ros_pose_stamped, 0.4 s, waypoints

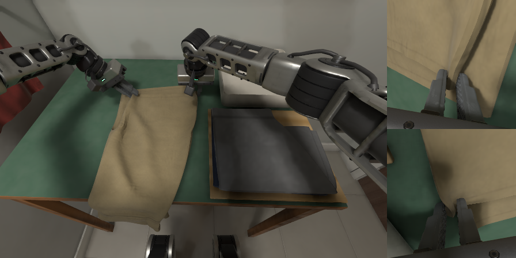R 601 -7 804, 27 1 -96, -1 100 0, 16. L 593 219 806, 11 -55 -83, 4 84 -54, 14. Base. Head 0 53. Camera 114 0 1221, 61 0 -79, 0 -100 0
right_pose: {position: {x: 0.6006, y: -0.0067, z: 0.8040}, orientation: {x: -0.005, y: 0.990, z: 0.002, w: 0.139}}
right_gripper: {position: 0.0155}
left_pose: {position: {x: 0.5933, y: 0.2195, z: 0.8057}, orientation: {x: 0.001, y: 0.957, z: -0.285, w: 0.060}}
left_gripper: {position: 0.0141}
base: {forward: 0.0000, left: 0.0000, turn_left: 0.000}
head: {pan: 0.000, tilt: 0.918}

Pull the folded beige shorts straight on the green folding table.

right_pose: {position: {x: 0.6007, y: -0.0068, z: 0.8039}, orientation: {x: -0.005, y: 0.990, z: 0.002, w: 0.139}}
right_gripper: {position: 0.0095}
left_pose: {position: {x: 0.5933, y: 0.2219, z: 0.8028}, orientation: {x: 0.002, y: 0.957, z: -0.285, w: 0.059}}
left_gripper: {position: 0.0092}
base: {forward: -0.0002, left: 0.0000, turn_left: 0.000}
head: {pan: 0.002, tilt: 0.916}
